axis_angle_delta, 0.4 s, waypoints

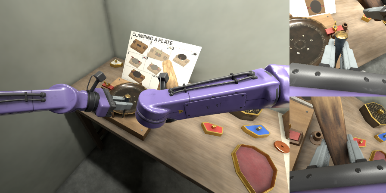R 453 -101 173, 60 -46 -66, -11 -86 50, 39. L 456 88 173, 42 -73 -54, -86 -51 1, 17. Base. Head 3 46. Camera 131 4 551, 70 3 -72, 5 -100 0

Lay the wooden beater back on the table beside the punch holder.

right position: -4.2 -1.4 -8.4; rotation: 0.72 0.39 -0.57 31.7; gripper: 3.0
left position: 0.0 0.0 0.0; gripper: 0.0
